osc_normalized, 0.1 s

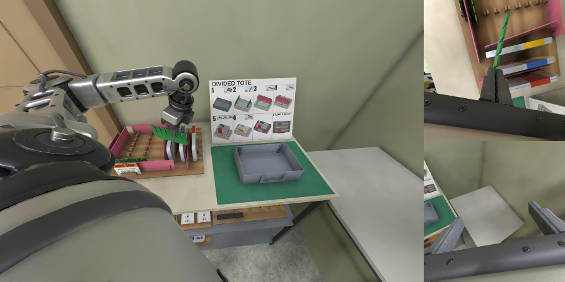R 377 -330 559, 87 4 -50, 27 -88 39, 110. L 303 414 184, -13 33 -93, 93 37 0, 2. Base. Head 42 43. Camera 102 55 501, 55 49 -68, 67 -75 0

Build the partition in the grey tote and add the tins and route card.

[0.000, 0.000, 0.000, 0.000, 0.000, 0.000, -1.00, 0.075, -0.095, 0.003, -0.005, -0.003, -0.074, 0.99, 0.000, 0.000, 0.000, 0.000, 0.000]
